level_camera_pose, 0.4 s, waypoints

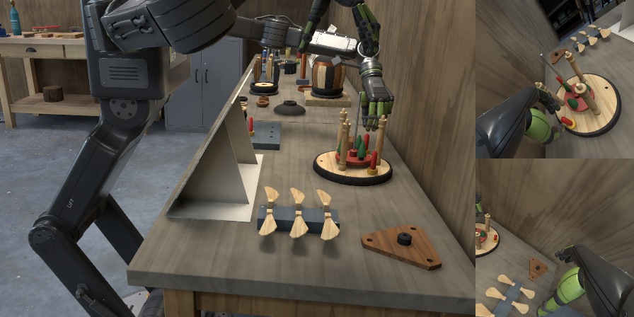R 179 89 788, 0 100 0, 99 0 -12, 96, tips 15 -12 123, 21 106 124, 4 106 125, -13 107 122, -28 104 102. L 383 348 1175, -2 100 -5, -11 5 99, 26, tips 15 -26 124, 24 -67 125, 7 -68 125, -10 -40 66, -22 -39 59. Base. Camera 464, 0 36 93, 100 -1 0
R545522447500600500599500488096t500500500i500500500m500500500r500500500l500500500 L596587544498600495489505599026t500500500i500500500m500500500r500500500l500500500 B500500500

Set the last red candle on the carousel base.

L595585545497600495489505599031t500504500i500496500m500496500
